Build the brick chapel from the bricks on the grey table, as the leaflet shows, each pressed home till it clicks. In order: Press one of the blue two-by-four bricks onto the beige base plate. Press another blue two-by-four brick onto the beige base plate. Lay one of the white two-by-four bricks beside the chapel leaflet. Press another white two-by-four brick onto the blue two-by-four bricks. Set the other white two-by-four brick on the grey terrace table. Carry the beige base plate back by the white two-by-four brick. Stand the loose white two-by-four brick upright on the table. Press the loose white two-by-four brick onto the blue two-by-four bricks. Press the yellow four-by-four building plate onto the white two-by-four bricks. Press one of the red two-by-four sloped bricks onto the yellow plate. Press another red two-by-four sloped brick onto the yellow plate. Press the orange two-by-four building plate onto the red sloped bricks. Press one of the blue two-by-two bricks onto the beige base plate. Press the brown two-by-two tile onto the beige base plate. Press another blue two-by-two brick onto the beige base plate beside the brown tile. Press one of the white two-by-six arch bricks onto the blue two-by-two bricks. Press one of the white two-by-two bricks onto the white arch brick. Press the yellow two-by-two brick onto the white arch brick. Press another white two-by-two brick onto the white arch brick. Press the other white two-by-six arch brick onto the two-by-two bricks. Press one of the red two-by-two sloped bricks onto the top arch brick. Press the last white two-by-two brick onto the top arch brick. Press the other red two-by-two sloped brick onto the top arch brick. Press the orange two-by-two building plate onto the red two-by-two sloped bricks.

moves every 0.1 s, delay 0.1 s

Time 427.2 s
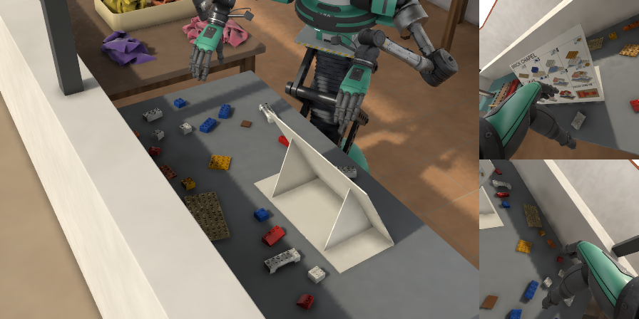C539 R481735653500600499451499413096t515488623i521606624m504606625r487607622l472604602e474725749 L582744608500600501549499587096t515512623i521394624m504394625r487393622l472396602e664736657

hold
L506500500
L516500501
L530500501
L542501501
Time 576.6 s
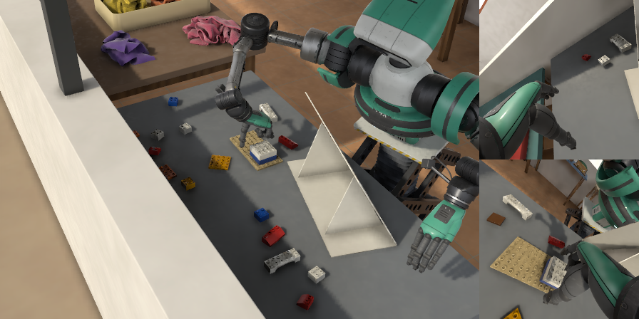C539 R515780619500600500591500540060t516497624i515600625m506544574r490540566l479539559e516718683 L616763485501600500572499570096t515512623i521394624m504394625r487393622l472396602e703755526

R443491482500532500500t500511489i500488495
R445501483500531500500t500504494i500490491
R453509486500527501500t499502495i499496494
R469518491500518501500t499501497i499497493
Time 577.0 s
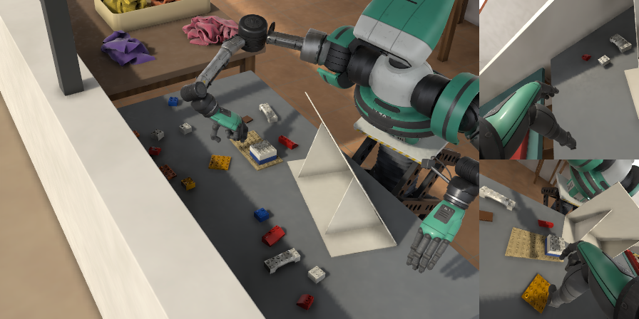C539 R494777612501600500600499499040t516510616i515584619m506544574r490540566l479539559e514716677 L616763485501600500572499570096t515512623i521394624m504394625r487393622l472396602e703755526

R485523495500509501500t500508496i500495501m500500499
R495520498t500501498i500499497m500499500
R499514500i500500498m500500501
Rm500500501
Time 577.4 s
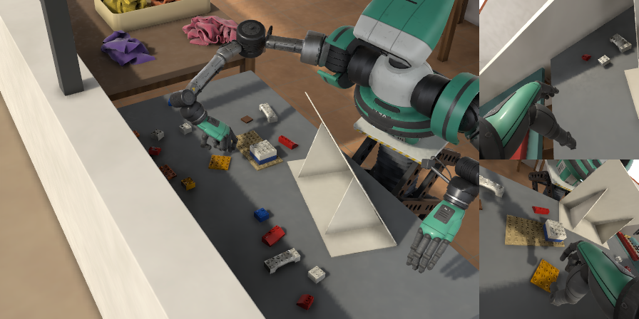C539 R487784610500600500599499487034t515513613i515582617m506543574r490540566l479539559e512718672 L616763485501600500572499570096t515512623i521394624m504394625r487393622l472396602e703755526

hold
hold
R501513501
R501524502
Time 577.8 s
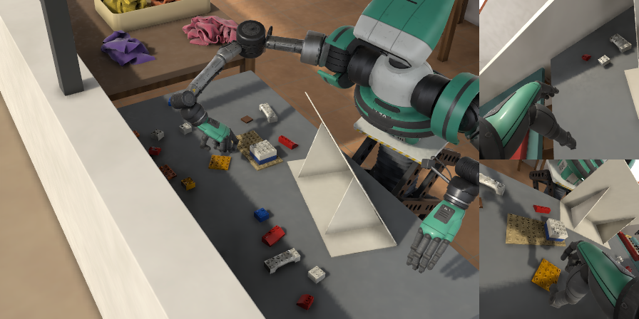C539 R487785610500600500599500487037t515511613i515582615m506544575r490540566l479539559e512719672 L616763485501600500572499570096t515512623i521394624m504394625r487393622l472396602e703755526

R501529502
R500524501
R500517501
R500510500
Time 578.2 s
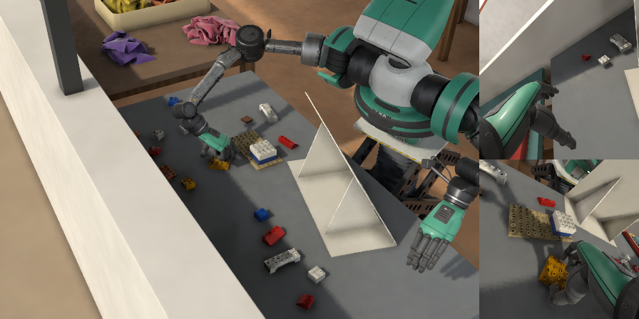C539 R488795611500600500599500487037t515511613i515582615m506544575r490540566l479539559e512722671 L616763485501600500572499570096t515512623i521394624m504394625r487393622l472396602e703755526

R500506500
R501505500
hold
hold
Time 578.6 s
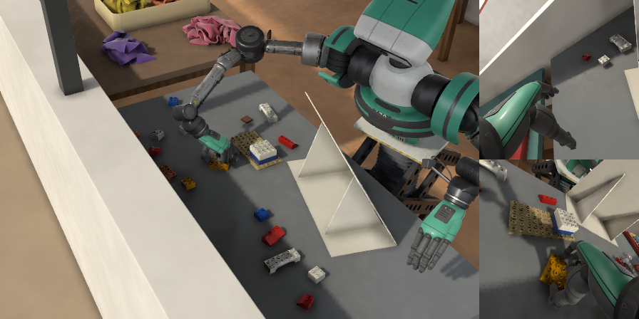C539 R488797611500600499599500487038t515511613i515583614m506544575r490540566l479539559e512723671 L616763485501600500572499570096t515512623i521394624m504394625r487393622l472396602e703755526

R500501501t499500501
R500499501t500503500i501497500
Rt500506499i501494499m500500498r500501499l500500499
Rm500500497r500501498l500501498
Rm500500497
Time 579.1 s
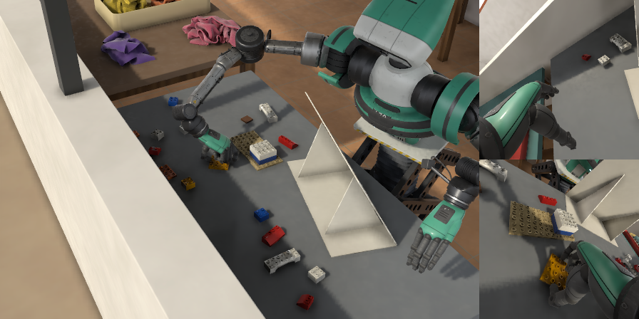C539 R487796611500600500599500487036t515512613i515582614m506544574r490540565l479539559e512723671 L616763485501600500572499570096t515512623i521394624m504394625r487393622l472396602e703755526

Rm500500497r500500497l501501498
Rt500506499i500495499m500500497
R500502500i500494499m500500497r500500497l500500498
Rt501508499i501493499r500501498l500500498
hold
Rt501509499i501491499m500500498r500501498
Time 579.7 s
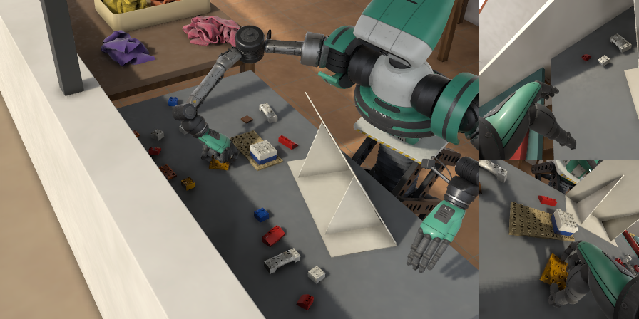C539 R488796611500600500599500487035t515512612i515581614m506544569r490541561l479540555e512723671 L616763485501600500572499570096t515512623i521394624m504394625r487393622l472396602e703755526

Rt500510498i501490498l500501499
R500501500
R500497500t500512498i501489498m500501498r499501498l500501498
R500492500
R502482500500499501500t501513498i502487497m500501498e501490504
R506474501500497500500
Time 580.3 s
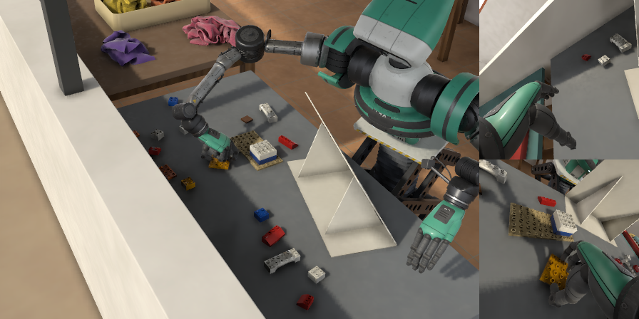C539 R488795611500600500599500487035t515513612i515581614m506544566r490542558l478541553e512722671 L616763485501600500572499570096t515512623i521394624m504394625r487393622l472396602e703755526

R516468503501492500500t501515497i502485496m500500498r500500499l500500499
R527468505502486499500
R538471506502480499500
R546474507502476499500
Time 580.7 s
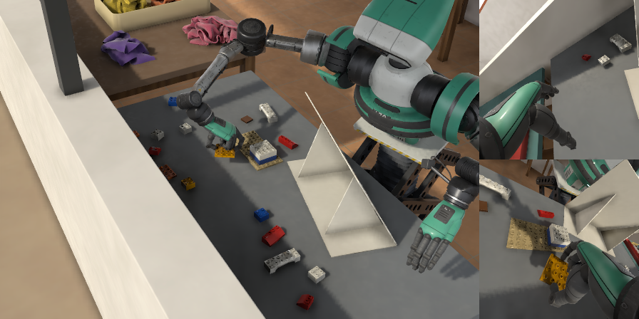C539 R494783612500600501600500498035t515513612i515581614m506545564r490542557l478541552e513718675 L616763485501600500572499570096t515512623i521394624m504394625r487393622l472396602e703755526

R551479509502474500500r500501499l500501499
R551485509502473499500
R545497508502476499500e501495501
R535508506502481499500
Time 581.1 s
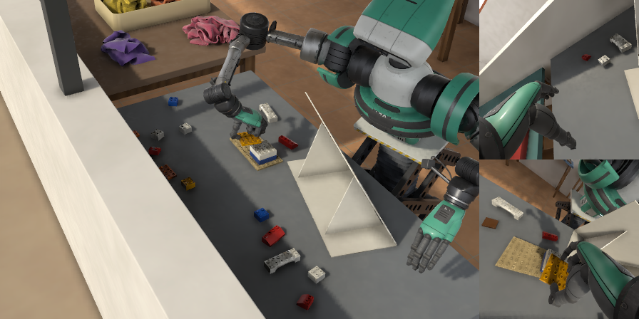C539 R513774616498600503595501533035t515513612i515581614m506545563r490543556l478542551e515715680 L616763485501600500572499570096t515512623i521394624m504394625r487393622l472396602e703755526

R520515504502489499500
R508517502501496499500
R502513500
R501508500
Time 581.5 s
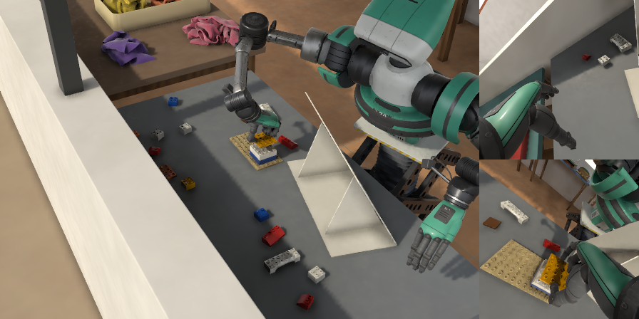C539 R522778617498600505587499549035t515513612i515581614m506545563r490543556l478542551e514715679 L616763485501600500572499570096t515512623i521394624m504394625r487393622l472396602e703755526

R500504500
hold
hold
hold
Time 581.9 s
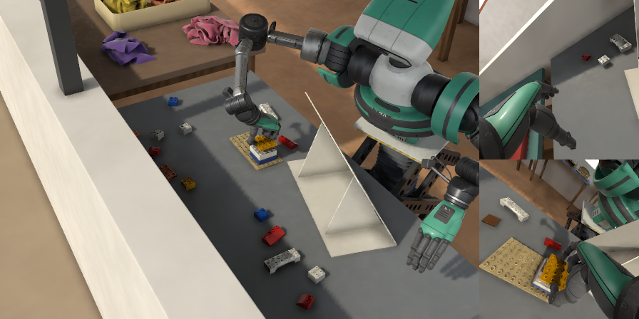C539 R523780617498600505587499549035t515513612i515581614m506545563r490543556l478542551e514716679 L616763485501600500572499570096t515512623i521394624m504394625r487393622l472396602e703755526

R499506500499501500500
R498511501498502500500
R498511501
R499507500499501500500
R500503501
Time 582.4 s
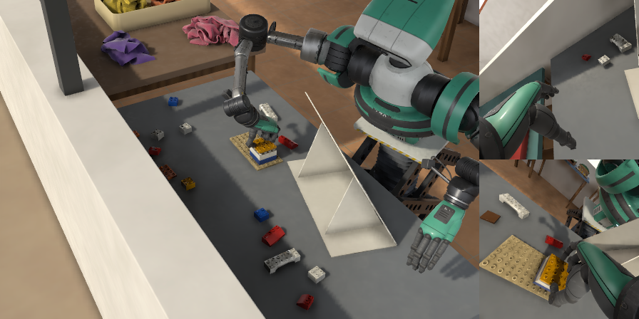C539 R522783617499600503588500547035t515513612i515581614m506545563r490543556l478542551e514717679 L616763485501600500572499570096t515512623i521394624m504394625r487393622l472396602e703755526

R499501502
R499501500
R499501497
R502501496
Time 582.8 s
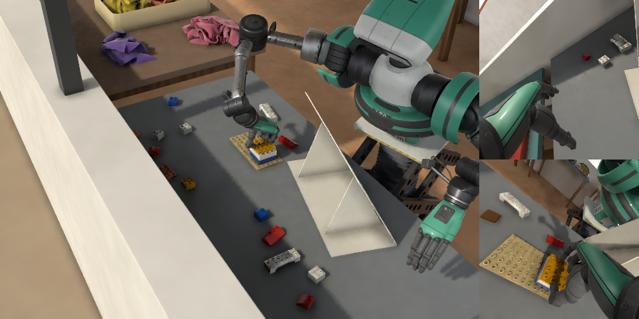C539 R521784618499600503588500547035t515513612i515581614m506545563r490543556l478542551e514717680 L616763485501600500572499570096t515512623i521394624m504394625r487393622l472396602e703755526

R505501498
R504501503
R501501506
R496501504
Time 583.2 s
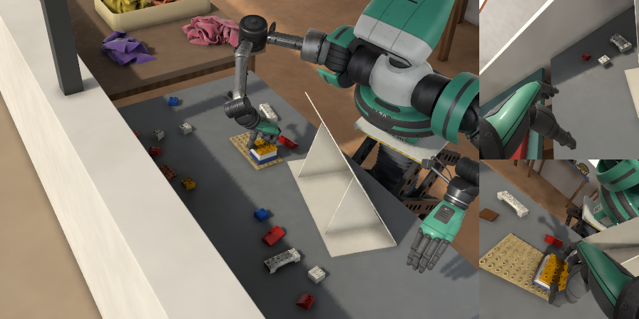C539 R523784617499600503588500547035t515513612i515581614m506545563r490543556l478542551e514717679 L616763485501600500572499570096t515512623i521394624m504394625r487393622l472396602e703755526

R494501500
R497501498
R502501498
hold
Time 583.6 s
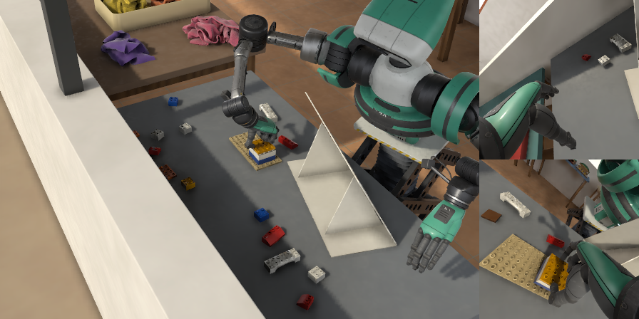C539 R521784618499600503588500547035t515513612i515581614m506545563r490543556l478542551e514717680 L616763485501600500572499570096t515512623i521394624m504394625r487393622l472396602e703755527

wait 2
R500501500
R500502500
hold
R500503500
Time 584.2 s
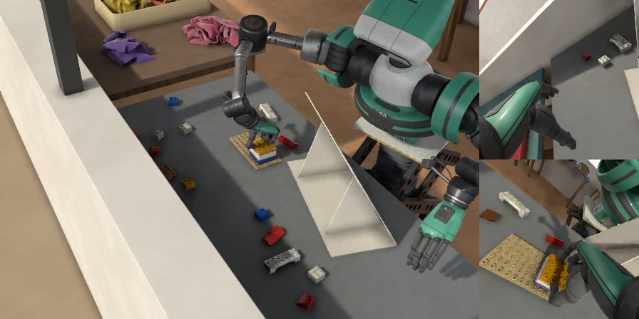C539 R522784617499600503588500547035t515513612i515581614m506545563r490543556l478542551e514717679 L616763485501600500572499570096t515512623i521394624m504394625r487393622l472396602e703755527

hold
hold
R500501500 L500501500
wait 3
Rt501513498i501487497m500500499
Rt500505499i500495499
Rt500500501i500500501m500500501
Rt500499502i500501502m500500501
Ri500502503
R500502500t500498502
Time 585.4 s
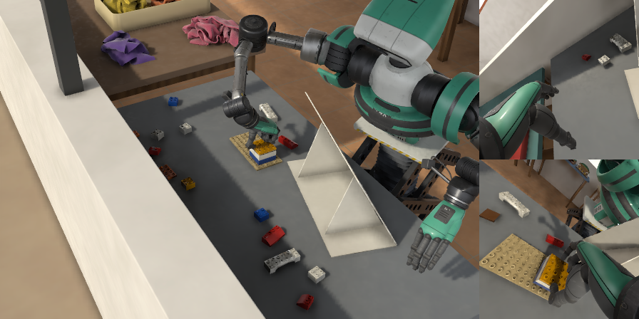C539 R522784617499600503588500547036t515512613i515581614m506545564r490543556l478542551e514717679 L616763485501600500572499570096t515512623i521394624m504394625r487393622l472396602e703755527

Rt500499502
hold
Rt500500501
R500500500
R500498500m500499508r500497508l501497507
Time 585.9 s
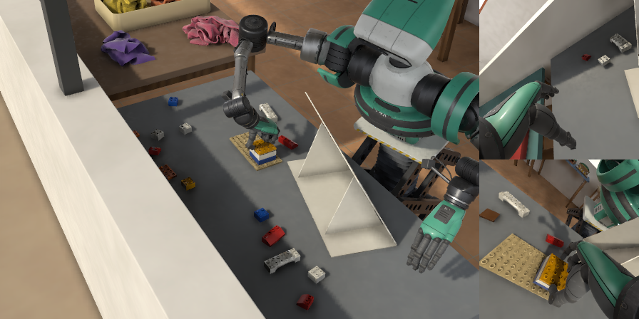C539 R522784617499600503588500547039t515510615i515584617m506545564r490543556l478542551e514717679 L616763485501600500572499570096t515512623i521394624m504394625r487393622l472396602e703755527

R501496499499500499500t500506499i501494500m500499509r500497509
R502496498497500499500m500499506r500498506
R501497498t500506499i500495499m500500501r500501500l501500501
Rt500497498i499504498m500500503r500500502l501500502
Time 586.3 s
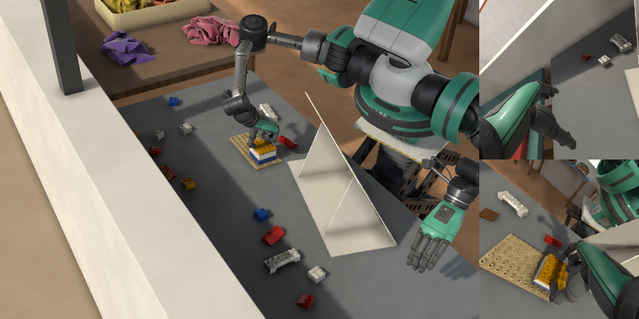C539 R522783617499600500588500547031t515515615i516579617m506543571r490540564l478539558e515717680 L616763485501600500572499570096t515512623i521394624m504394625r487393622l472396602e703755527

Rt501501492i500500491
Rt501505492i501494492
Rt500502500i501497500m500501500
Rt500499499i500500498m500501500
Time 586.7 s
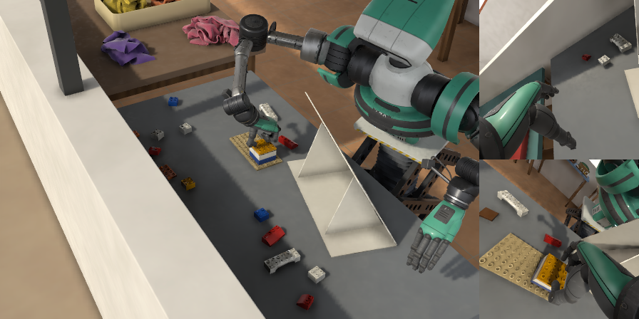C539 R522782616499600500588500547026t516518607i516576609m506543574r490540566l479539559e515717680 L616763485501600500572499570096t515512623i521394624m504394625r487393622l472396602e703755527

Rt500502498i500497498m499500500
R500500500t500500497i500500497m500499500
Rt500502498i500497499
Rt501504500i501496500
hold
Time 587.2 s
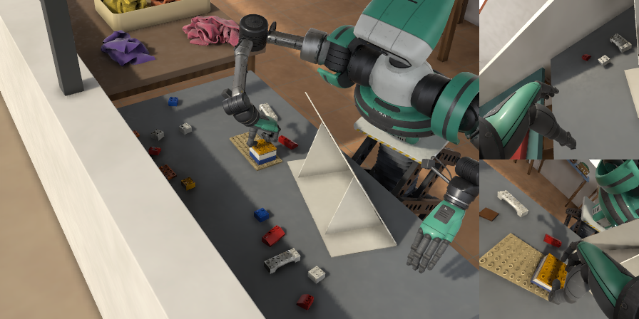C539 R522782616499600500588500547026t516518607i516575608m506543574r490540566l479539559e515717680 L616763485501600500572499570096t515512623i521394624m504394625r487393622l472396602e703755527

Rt500501500i500499500
Rt500503499i500496499m500500499r500500499l500500499
Rt500499500i500499500m500501500r500500501l500500501
Rt500501500i500498500r500501500l500500501
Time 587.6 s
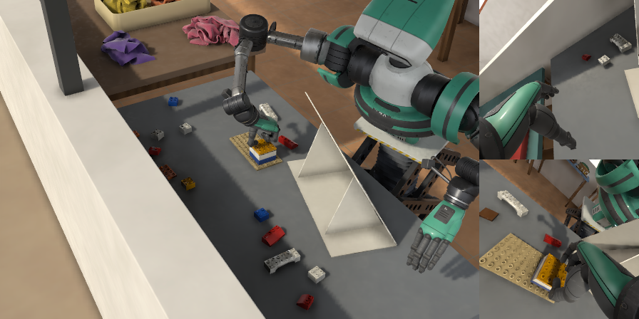C539 R522782616499600500588500547020t516522606i517571608m506543574r490540566l479539559e515717680 L616763485501600500572499570096t515512623i521394624m504394625r487393622l472396602e703755527

Ri500501500m500500501r500500501l500500501
R500503500t500499500i500503500
R500508500
R500512500
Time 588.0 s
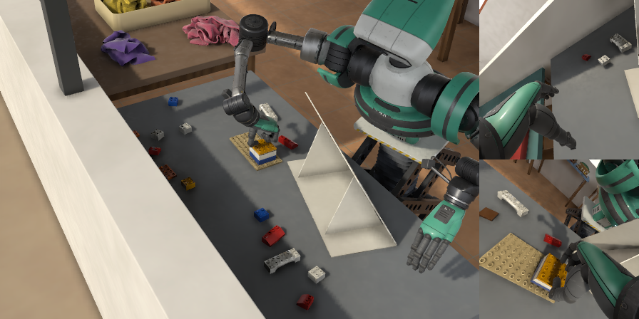C539 R522783616499600500588500547020t516522606i517571607m506543574r490540566l479539560e515717680 L616763485501600500572499570096t515512623i521394624m504394625r487393622l472396602e703755527

R500515500
R501516500
R501519501500500499500
R500520501499500501500t500499502i499501502
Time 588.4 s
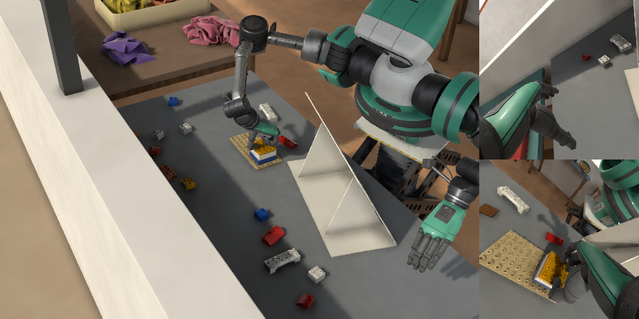C539 R522785616499600500588501547021t517522605i517572605m506543574r490540567l479539560e514718680 L616762485501600500572499570096t515512623i521394624m504394625r487393622l472396602e703754527

R500520501498500505500i499501503
R500519501497501505500t500501501i499499502r500500499l500500499
R500517501499501503500t500505501i500496502m500500497r500500497l500500497
R499517500501500499500t501509499i501493501l501500497
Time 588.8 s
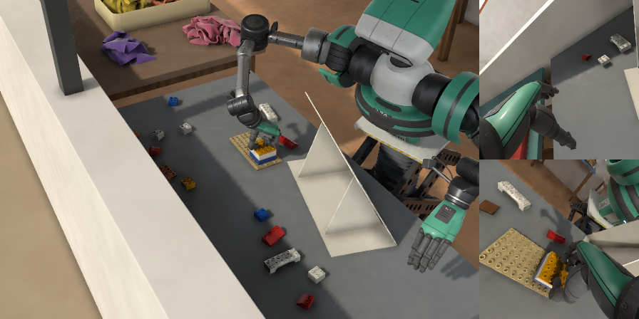C539 R522786616494600495588508546020t516522605i517571603m506543574r490540566l479539560e515718682 L617763485501600500572499570096t515512623i521394624m504394625r487393622l472396602e703755527

R498516499503500496500t501509499m500500497r500500497
R497516499503501495500t501508500m500500497r500500497l501501497
Rt501504502i500498503m500500497
Ri499500503m500500497r500500497
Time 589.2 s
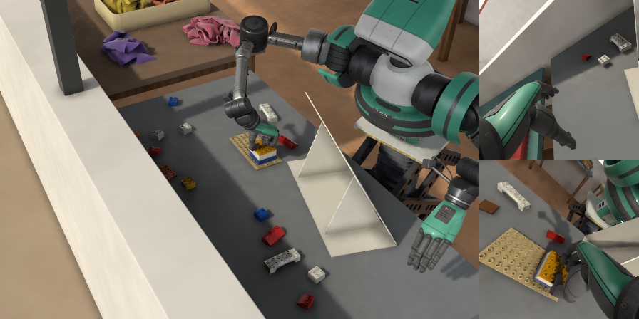C539 R522787616497600498589503546011t516529601i518565603m506543570r490540562l479540556e515719681 L616763485501600500572499570096t515512623i521394624m504394625r487393622l472396602e703755527

Rt501500504i499501503m500500497r500500497l500500498
Rm500500497l500500498
R500511500t500497504i499503504m500501498r500501498l500501498
R500506499500500500500i499504504m500501500r500502500l500501500
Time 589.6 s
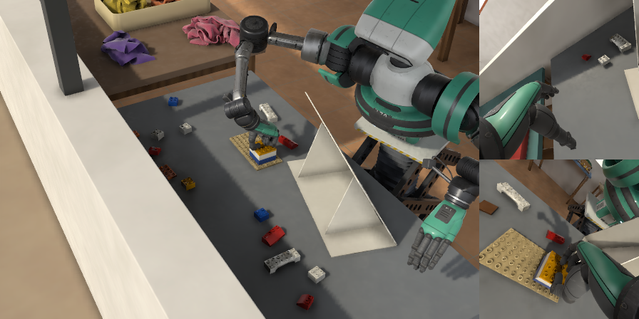C539 R522787616498600498589503546008t517531602i518564603m506544566r490540559l479540553e514719680 L616763485501600500572499570096t515512623i521394624m504394625r487393622l472396602e703755527

R499503499t500496504m500500502r500501502l500500502
R499502499m500500503r500500503l500499503
R500500499t500497503i499502503m500499503r500499503
R500499499i499502502m500500503l500499502
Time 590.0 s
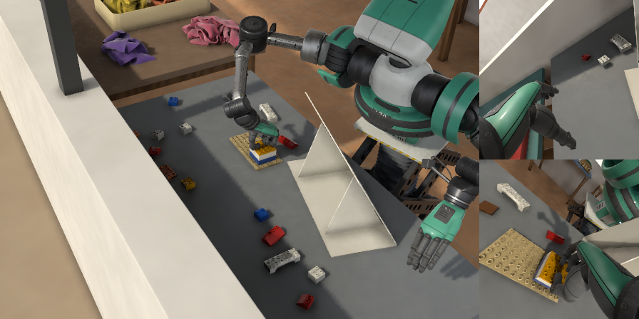C539 R522786616498600498588503547009t518530604i518565605m506544568r490541561l478540555e515719681 L616763485501600500572499570096t515512623i521394624m504394625r487393622l472396602e703755526

R500494499t500496502i499504502r500500502
R500486500t499492501i499507501m500500502l501500502
R500484501
R500491501m500500504r500500502l500500502
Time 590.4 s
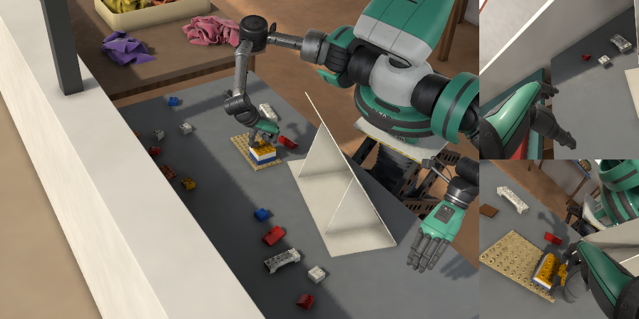C539 R522782616498600498588503547017t517525607i517570608m506544571r490541563l479539557e515718681 L616762485501600500572499570096t515512623i521394624m504394625r487393622l472396602e703755526

Rt500498500m500500503l500500502
Ri500501500r500500502
hold
R500500500
R500498500
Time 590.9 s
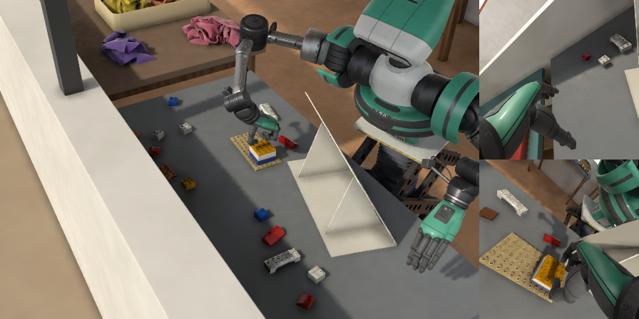C539 R522781616498600498589503546021t517522607i517572608m506544574r490541565l479539559e515718681 L616763485501600500572499570096t515512623i521394624m504394625r487393622l472396602e703755527

R500494500
R500493500
R500493500
R500496500
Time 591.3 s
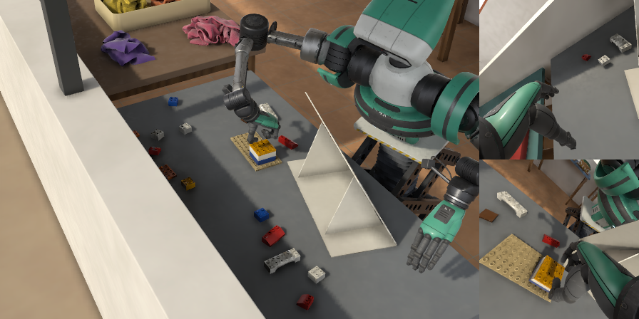C539 R522778616498600498589503546021t517522607i517573608m506544574r490541566l479539559e515717682 L616763485501600500572499570096t515512623i521394624m504394625r487393622l472396602e703755527

hold
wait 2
Rt500499502i499502504
Rt501493510i498510512
Rt501482516i498522516
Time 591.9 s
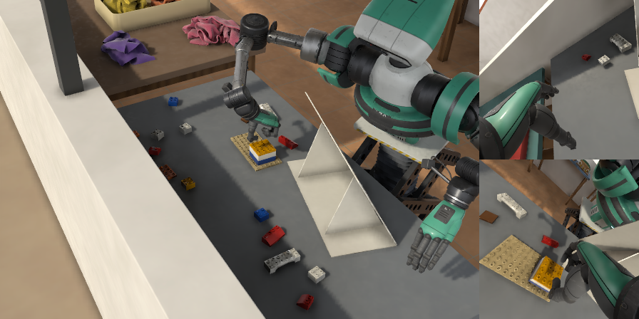C539 R522777616498600498589503546022t517521607i516573608m506544574r490541566l479539559e515717682 L616763485501600500572499570096t515512623i521394624m504394625r487393622l472396602e703755527

Rt498474515i500528512
Rt500474507i501518505
Rt499483500
Rt499492499i500503499
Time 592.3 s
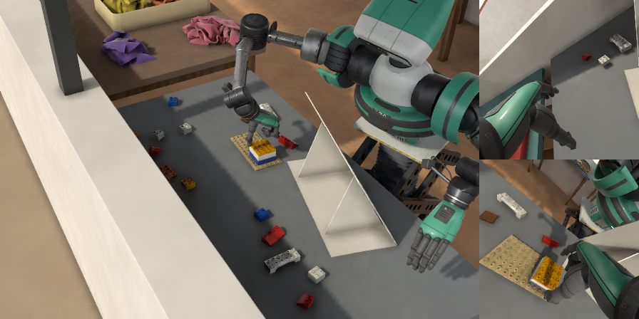C539 R522777616498600498589503546062t516496625i515603625m506544574r490541566l479539559e515717682 L616763485501600500572499570096t515512623i521394624m504394625r487393622l472396602e703755527

Rt498497499
hold
hold
hold
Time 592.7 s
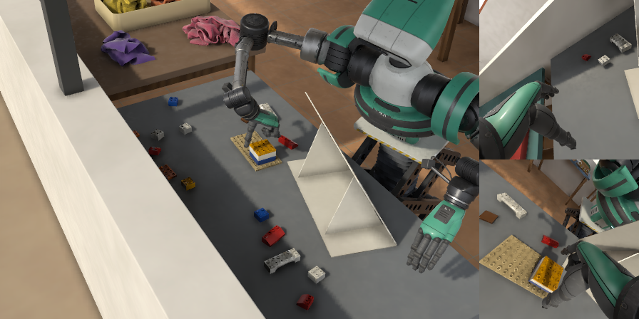C539 R522777616498600498589503546071t515488623i515605624m506544574r490541566l479539559e515717682 L616763485501600500572499570096t515512623i521394624m504394625r487393622l472396602e703755527

L500500500
hold
R500495499500497500500
R499488497500492500500
R497486492500484500500
R494490489500476500500
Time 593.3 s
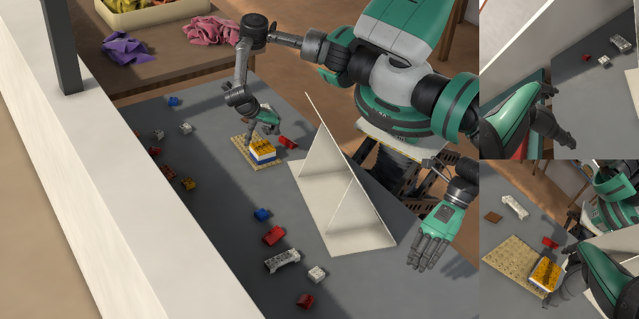C539 R522774615498600498585503553072t515488623i515606624m506544574r490541566l479539559e515716681 L616762485501600500572499570096t515512623i521394624m504394625r487393622l472396602e703754526

R492496486500469500500
R490500485500465500500e495490469
R489503485500464500500e497487467
R488504485500464500500e500482471
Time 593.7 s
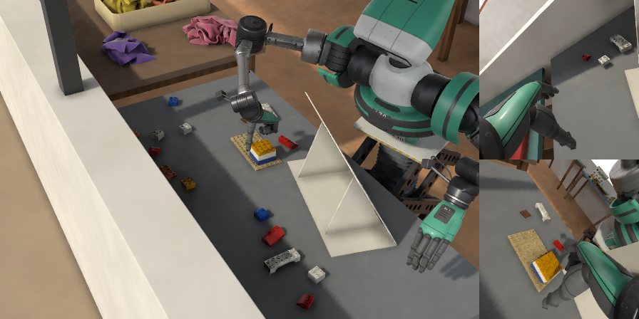C539 R518772609500600497554503584072t515488623i515606624m506544574r490541566l479539559e512713670 L616762485501600500572499570096t515512623i521394624m504394625r487393622l472396602e703754526

R487506485500463500500e501481473
R486507485500463501500e501485477
R485510486500463500500
R484508485500463500500
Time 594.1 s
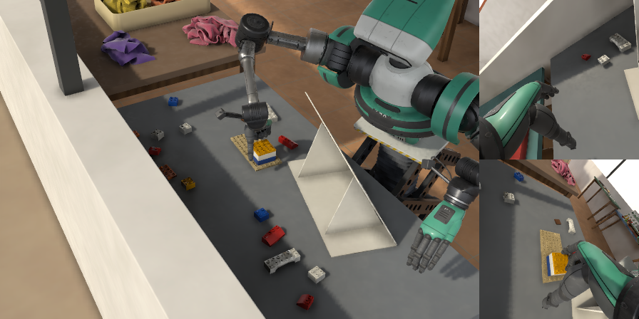C539 R513775603500600498505502600072t515488623i515606624m506544574r490541566l479539559e513707659 L616763485501600501572499570096t515512623i521394624m504394625r487393622l472396602e703755526

R484510485500463500500
R483511483500463501500
R482511481500463501500e501498494
R480511478500463500500e501497496
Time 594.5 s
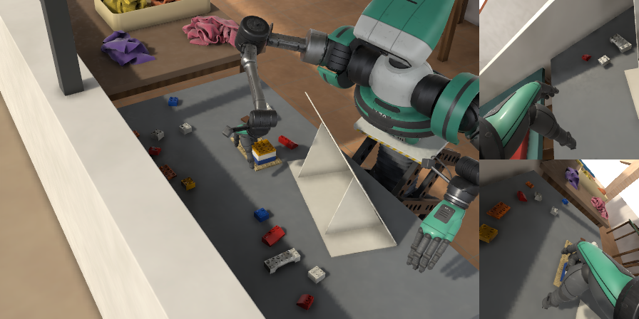C539 R506778596501600499454501589072t515488623i515606624m506544574r490541566l479539559e513707654 L616762485501600500572499570096t515512623i521394624m504394625r487393622l472396602e703755526

R480510472499463500500e501498494
R480510465499463500500e500504491
R484506453499463501500e501503483
R489502443499463501500e503501476
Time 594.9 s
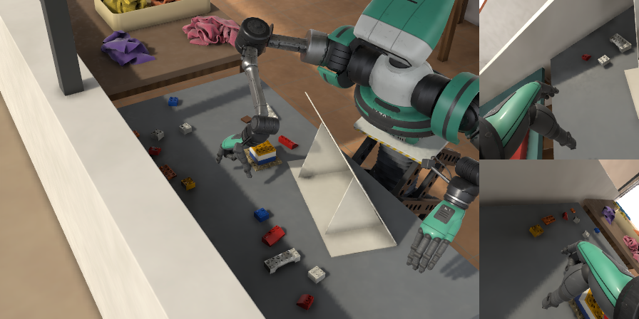C539 R498782584502600500416501554072t515488623i515606624m506544574r490541566l479539559e513706651 L616762485501600500572499570096t515512623i521394624m504394625r487393622l472396602e703755526

R498499437499463501500
R505495434499463500500
R515495435499462500500
R523494438498462500500
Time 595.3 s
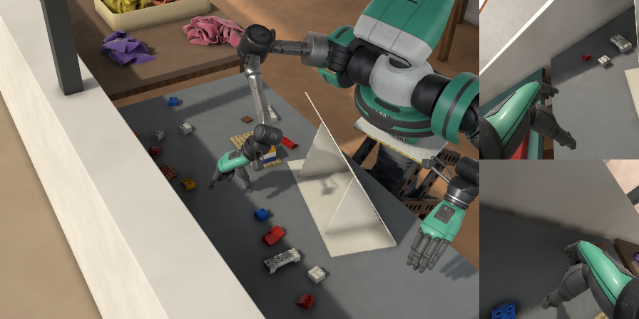C539 R497781558501600502400501504072t515488623i515606624m506544574r490541566l479539559e515707640 L616762485501600500572499570096t515512623i521394624m504394625r487393622l472396602e703754526

R531495444498463500500
R538496450498463500500
R544500459498465500500
R546502468498469499500
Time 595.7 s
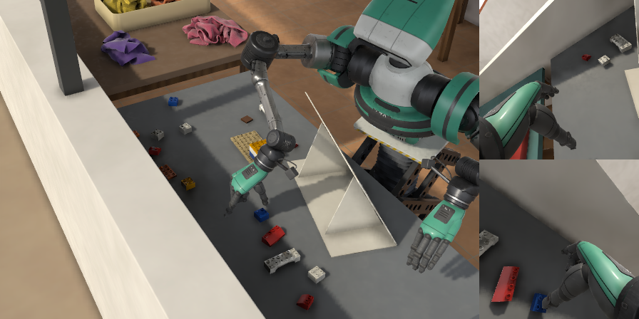C539 R511779536499600501412500453072t515488623i515606624m506544574r490541566l479539559e518707630 L616762485501600500572499570096t515512623i521394624m504394625r487393622l472396602e703754526

R541507478499476499500e505501489
R531511487499483499500t500504501i500499500
R520513494499490499500t500510502i500494502
R510512498i500489501
